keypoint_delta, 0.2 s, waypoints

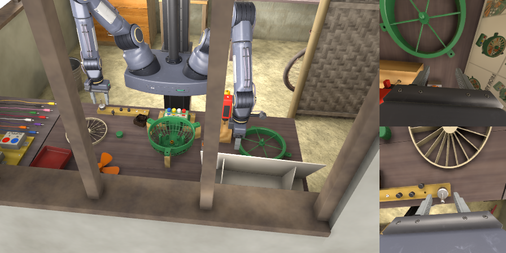R -426 1020 1271, 0 100 0, -99 0 10, 54. L 215 992 981, 0 100 0, -10 0 -99, 65. Base. Camera 1085, 1 68 73, 100 -1 0

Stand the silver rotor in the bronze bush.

R500520500500501500500501500 L500500500500500500500500500 B500500500
